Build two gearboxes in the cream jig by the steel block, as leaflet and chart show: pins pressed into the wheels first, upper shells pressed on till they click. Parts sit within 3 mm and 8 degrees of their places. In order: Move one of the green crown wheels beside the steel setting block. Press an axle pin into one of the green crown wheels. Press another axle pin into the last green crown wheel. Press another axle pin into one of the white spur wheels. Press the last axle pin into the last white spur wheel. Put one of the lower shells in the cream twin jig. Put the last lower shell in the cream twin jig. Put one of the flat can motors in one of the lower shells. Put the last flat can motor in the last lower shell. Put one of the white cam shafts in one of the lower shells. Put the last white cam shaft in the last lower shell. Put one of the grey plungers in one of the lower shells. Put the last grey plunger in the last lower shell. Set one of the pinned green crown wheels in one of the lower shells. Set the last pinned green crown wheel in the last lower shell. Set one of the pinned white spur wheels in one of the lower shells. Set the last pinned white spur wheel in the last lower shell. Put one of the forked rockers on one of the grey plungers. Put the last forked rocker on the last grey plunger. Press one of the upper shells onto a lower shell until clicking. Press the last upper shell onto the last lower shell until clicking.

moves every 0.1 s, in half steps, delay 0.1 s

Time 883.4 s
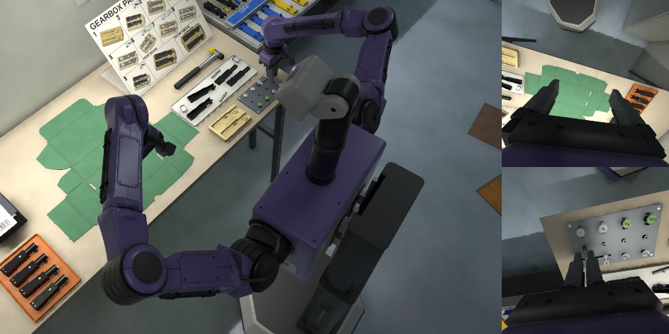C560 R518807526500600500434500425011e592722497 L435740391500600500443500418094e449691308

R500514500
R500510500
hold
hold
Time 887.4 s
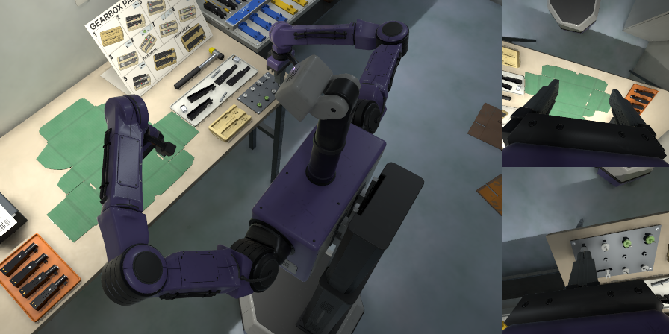C560 R525807520500600500434500425001e602733494 L435740391500600500443500418094e449691308

R502520500
hold
R504520502
hold
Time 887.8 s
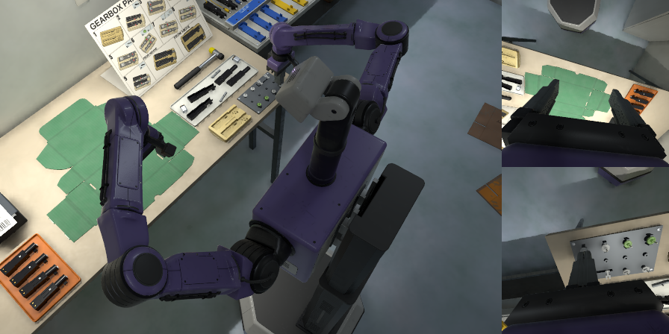C560 R525808520500600501434500425001e602733494 L435740390500600500443500418094e449691308

hold
hold
R502510500
R500500500
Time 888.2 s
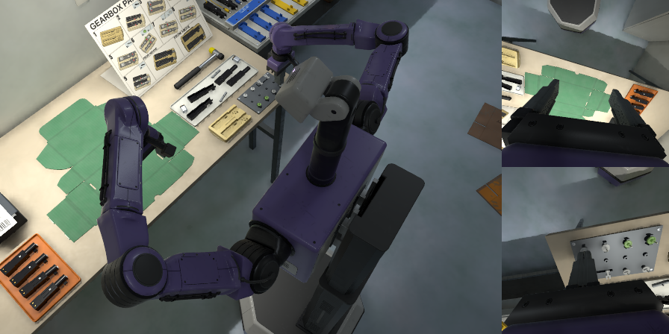C560 R525808520500600500434500425001e602733494 L435740390500600500443500418094e449691308

R500498500
R500498500500500500510
hold
hold
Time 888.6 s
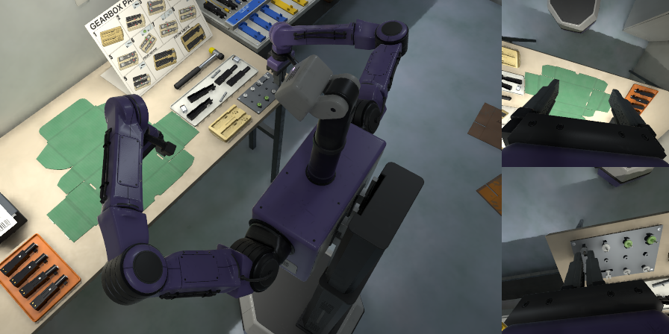C560 R525808520500600500434500425011e602733494 L435740391500600500443500418094e449691308

hold
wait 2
R500492500
R496482498
R477476491500490500500
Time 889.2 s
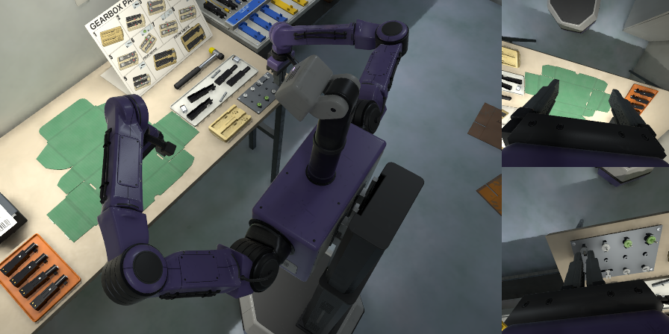C560 R525807520500600500434500425011e602733494 L435740391500600500443500418094e449691308

R450476482500476500500
R411480468500452500500
R378488454500428500521e373414522
R354494443500410500500e351432519
